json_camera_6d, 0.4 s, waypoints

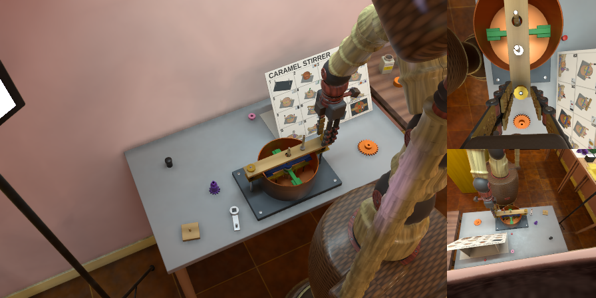R 336 -48 1377, 7 61 79, -39 -71 59, 37. Camera 2067, -7 -61 -79
{"arm": {"position": [0.336, -0.048, 1.377], "rotation": [-0.919, 0.345, -0.192, -0.389, -0.712, 0.585], "gripper": 0.037}}

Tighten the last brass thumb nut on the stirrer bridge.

{"arm": {"position": [0.337, -0.047, 1.378], "rotation": [-0.641, 0.632, -0.436, -0.765, -0.474, 0.437], "gripper": 0.023}}
